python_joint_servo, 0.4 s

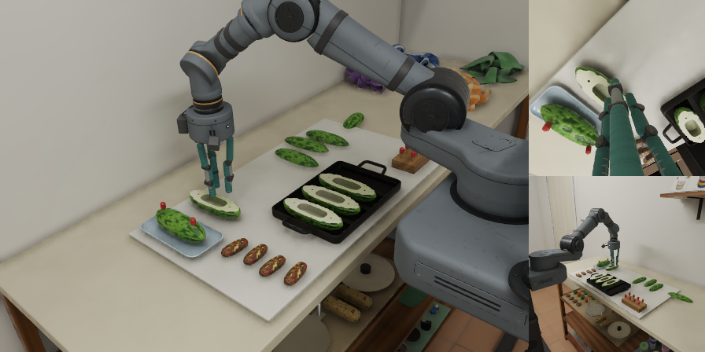R joints 18 -38 52 75 -18 63 -1, 641 98 67, 0 -1 -100, 7 -100 1, 30. Torso joints 807. Base. Camera -132 727 671, 61 -61 -51, -73 -68 -6
arm.servo_j([0.322, -0.659, 0.907, 1.301, -0.307, 1.092, -0.026])
arm.gripper.move(0.030)
torso.move(0.807)
base.move(0.000, 0.000, 0.000)

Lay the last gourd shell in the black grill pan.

arm.servo_j([0.331, -0.671, 0.945, 1.315, -0.289, 1.029, -0.009])
